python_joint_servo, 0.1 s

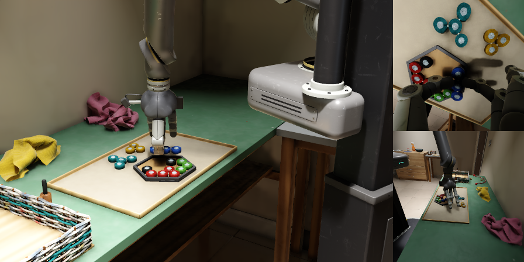R joints -60 53 -38 119 56 36 1, 470 197 46, 2 -2 -100, 80 -59 3, 16, tips 0 -22 158, 30 108 169, 0 18 160, -30 109 169. Torso joints 831. Camera -651 875 589, 76 -54 -35, -58 -81 0
arm.servo_j([-1.043, 0.920, -0.660, 2.076, 0.972, 0.626, 0.013])
arm.gripper.move(0.016)
arm.move_thumb(0.000, -0.022, 0.158)
arm.move_index(0.030, 0.108, 0.169)
arm.move_middle(0.000, 0.018, 0.160)
arm.move_ring(-0.030, 0.109, 0.169)
torso.move(0.831)

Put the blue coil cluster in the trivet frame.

arm.servo_j([-1.042, 0.931, -0.658, 2.074, 0.989, 0.621, 0.003])
arm.gripper.move(0.001)
arm.move_thumb(0.000, -0.019, 0.157)
arm.move_middle(0.000, 0.014, 0.159)
